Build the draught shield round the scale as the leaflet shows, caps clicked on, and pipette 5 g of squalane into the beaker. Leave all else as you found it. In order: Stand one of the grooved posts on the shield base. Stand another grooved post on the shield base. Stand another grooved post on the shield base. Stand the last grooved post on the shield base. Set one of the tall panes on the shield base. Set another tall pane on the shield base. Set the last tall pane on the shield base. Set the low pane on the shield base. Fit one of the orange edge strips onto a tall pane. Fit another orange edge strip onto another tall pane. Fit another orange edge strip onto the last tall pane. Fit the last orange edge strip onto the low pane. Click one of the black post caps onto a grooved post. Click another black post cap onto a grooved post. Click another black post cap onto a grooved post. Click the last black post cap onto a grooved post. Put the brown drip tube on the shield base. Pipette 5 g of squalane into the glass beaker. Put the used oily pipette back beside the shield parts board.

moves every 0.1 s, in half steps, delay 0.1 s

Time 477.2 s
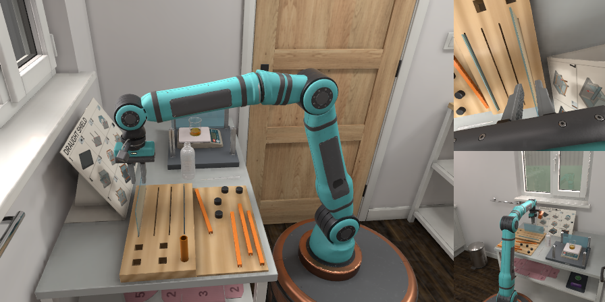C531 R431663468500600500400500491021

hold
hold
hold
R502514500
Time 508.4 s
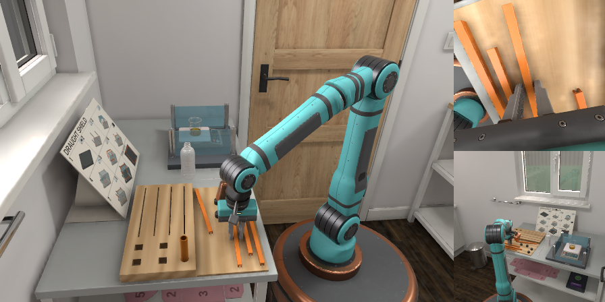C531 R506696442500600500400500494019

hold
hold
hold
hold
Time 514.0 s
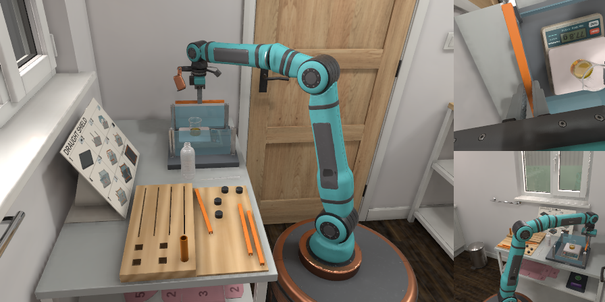C531 R472659623500600499508499400011

R500508498
R502510496
R502508496
R502508496
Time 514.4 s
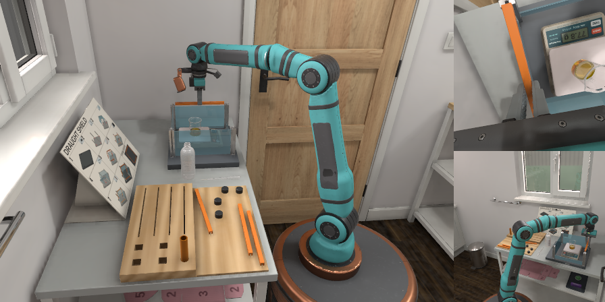C531 R472661623500600499508499400011

R500508498
R500510498
R502510498
R502508498
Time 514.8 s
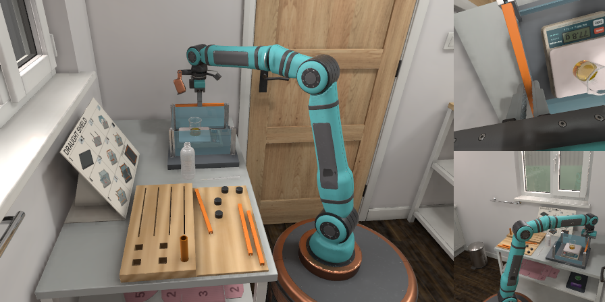C531 R472663623500600499508499400011

R502508498
R500508498
hold
hold
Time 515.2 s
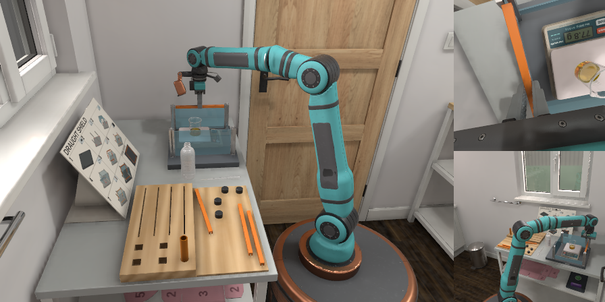C531 R472665623500600499508499400011

R500498498502500500510
R502498496502500500509
R502496496
hold
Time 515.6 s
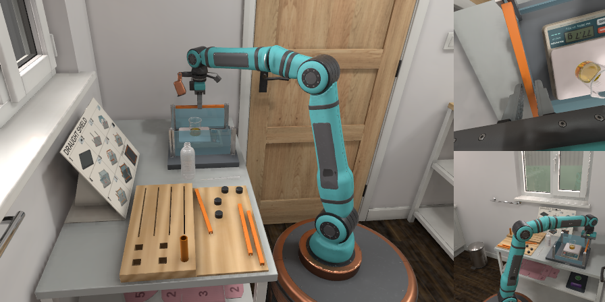C531 R472665623500600500508500400020

hold
hold
hold
hold
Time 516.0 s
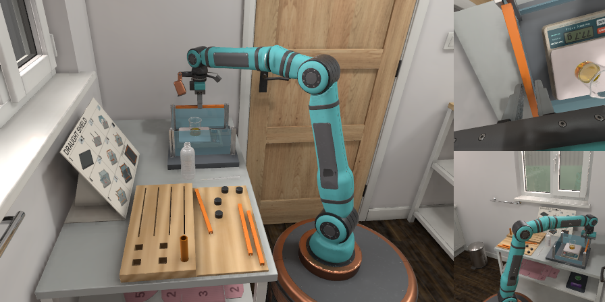C531 R472665623500600500508500400020

R500480496
R501464488500502500500
R504456458500510500500
R506460426500520500500
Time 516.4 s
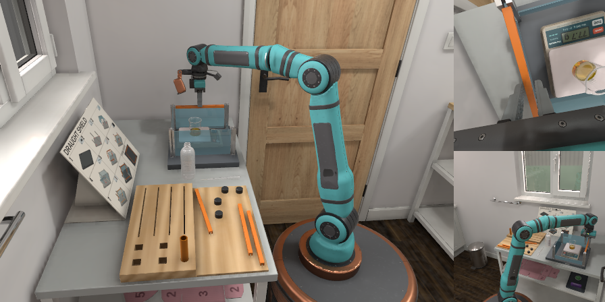C531 R472661621500600500507500400020

R507474394500528500500
R507486380500532500500
R507496372500534500500
R508496371500534500500
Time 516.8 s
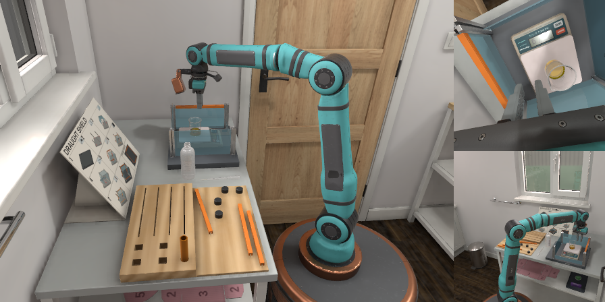C531 R473658600500600500487500401020

R509496370498534500500
R510496370498534500500
R510496372498536500500
R509496372500536500500
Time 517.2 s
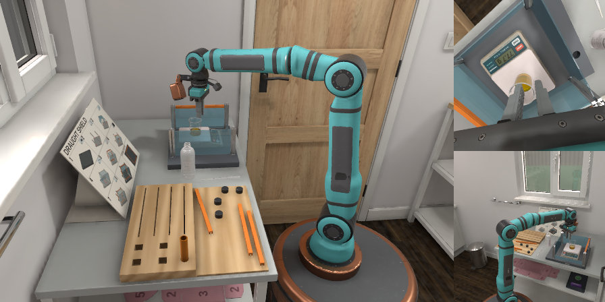C531 R474657576500600500465500406020

R508498373500536500500
R509498371498534501500
R509496372498534501500
R509496372498534501500
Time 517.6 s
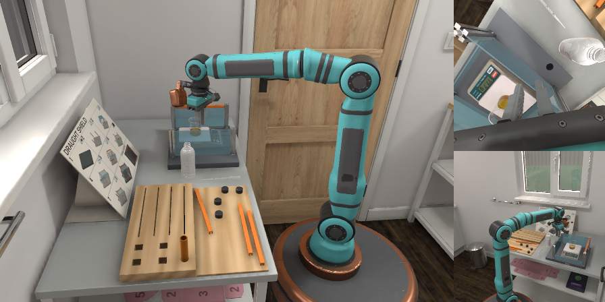C531 R476657552500600500445500417020

R509496372500534500500
R510500373498534501500
R508504379498534501500
R508508386499532501500
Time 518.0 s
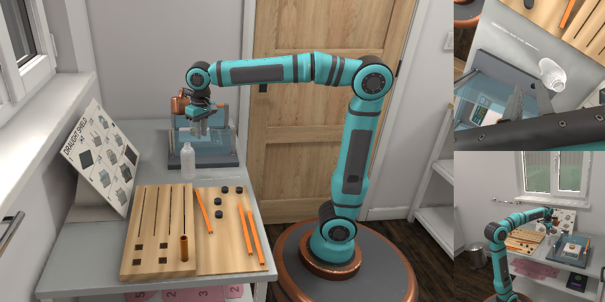C531 R477657529500600500428500431020

R507518398499528499500
R507526410498524499500
R505532423497520500500
R505536432499518502500
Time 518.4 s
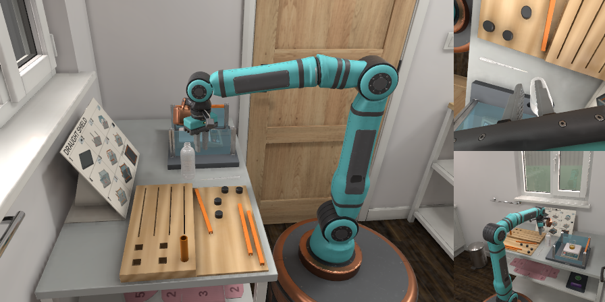C531 R478661513500600500418501442020

R505536436499518502500
R507536438500518500500
R505536438500518500500
R505536438500516500500
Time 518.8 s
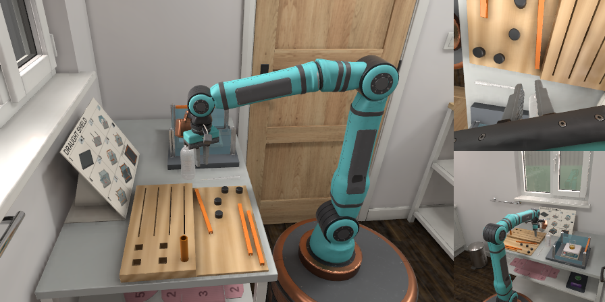C531 R479668501500600501412500452020

R506538438497516501500
R506536438497516501500
R507536437498518499500
R505536437500518500500
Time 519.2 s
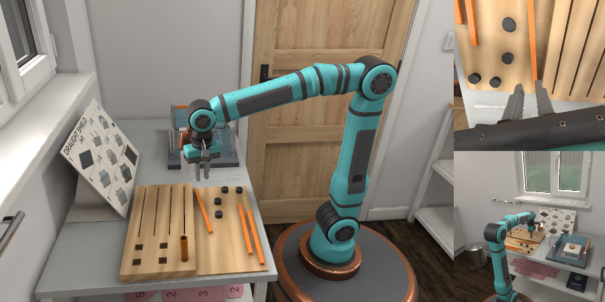C531 R479676489500600500408500462020

R505536438500518500500
R504534442499516502500
R504526455500512500500
R505518470498508499500
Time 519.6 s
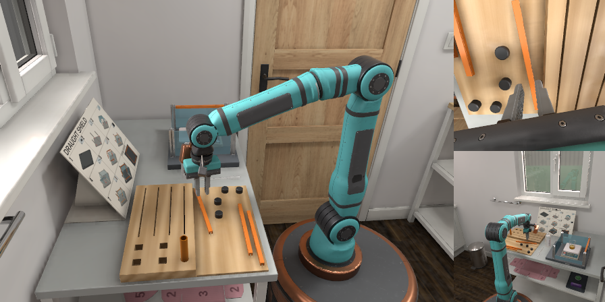C531 R480683478500600500404500472020

R504508485498504499500
hold
hold
R502496501
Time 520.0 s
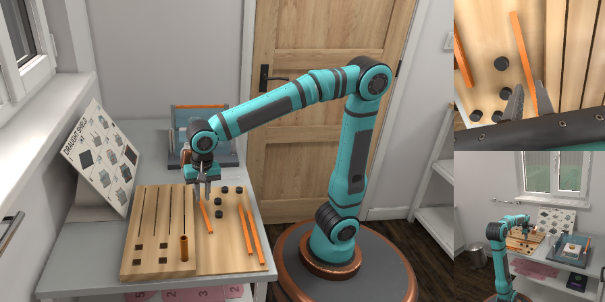C531 R480685475500600500403500475020

hold
hold
hold
R501498502
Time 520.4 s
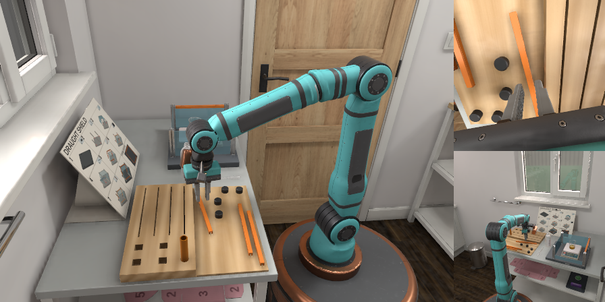C531 R480685475500600500403500475020

R503498505
hold
hold
hold
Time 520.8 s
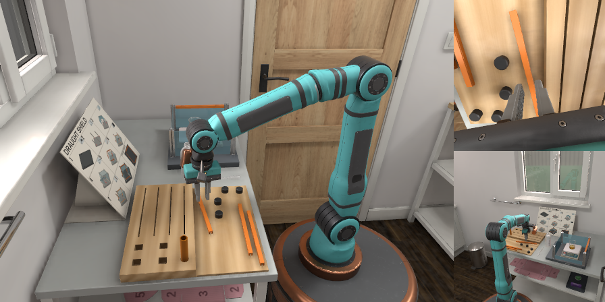C531 R480685475500600500403500475020

R502510499
R503522495
R504540493
R505548495
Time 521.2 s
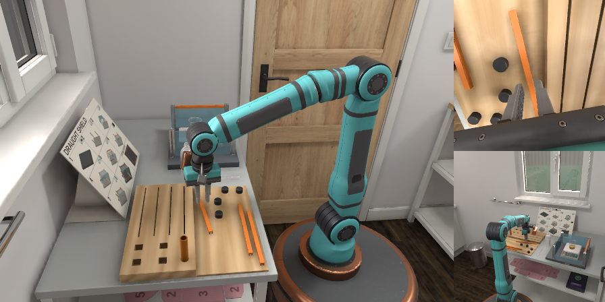C531 R480688475500600500403500475020

R504546499
R502532501
R502516501
hold
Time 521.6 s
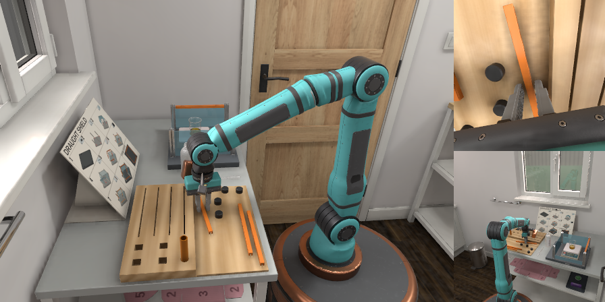C531 R481695474500600500403500475020

hold
R502496501499500502480
hold
hold
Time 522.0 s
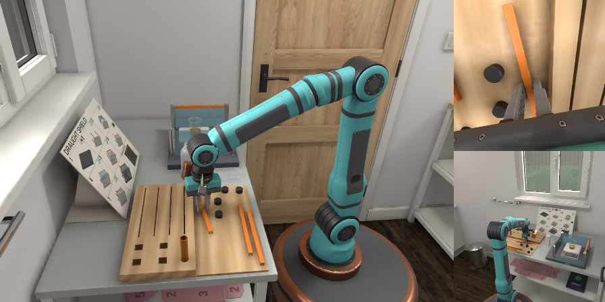C531 R480696474500600500403500475011

hold
hold
hold
R502478501
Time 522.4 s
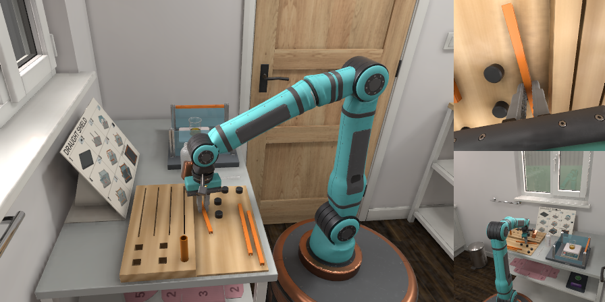C531 R480696474500600500403500475011

R501456502
R499424512
R495404526500502500500
R488392545
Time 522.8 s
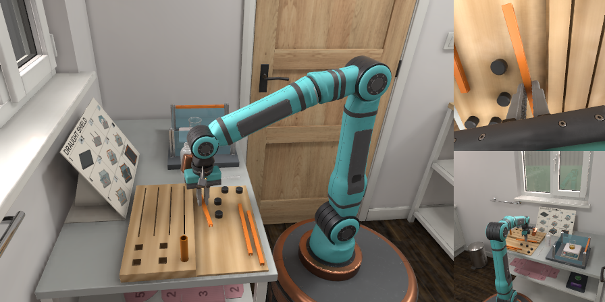C531 R480684476499600500403499475011

R483390558
R481392567500502498500
R480396573502504499500
R475412586502504500500
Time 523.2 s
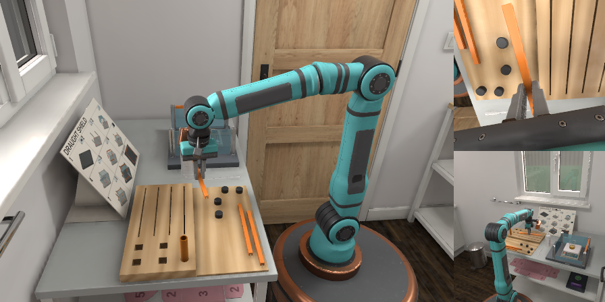C531 R477667486500600499403500476011

R471432598502504500500
R466458611500504500500
R465478619500506500500
R463492623
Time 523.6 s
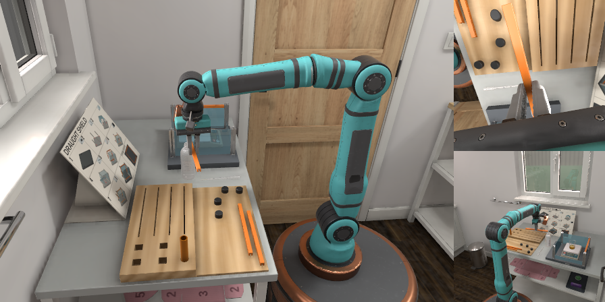C531 R470655507500600499402500480011

R462496623502504500500
R464496621502504500500
R462494621502506500500
R463496623502506500500
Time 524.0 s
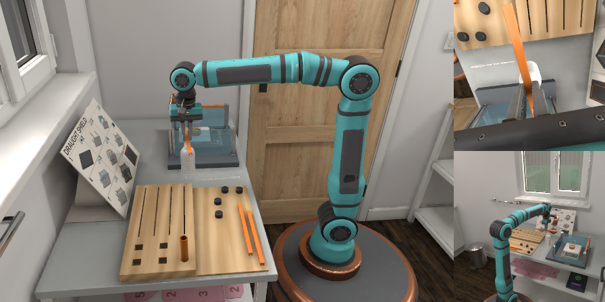C531 R464655527500600499402500482011

R462496623502506500500
R461498623
R463498622502504500500
R462498622502504500500
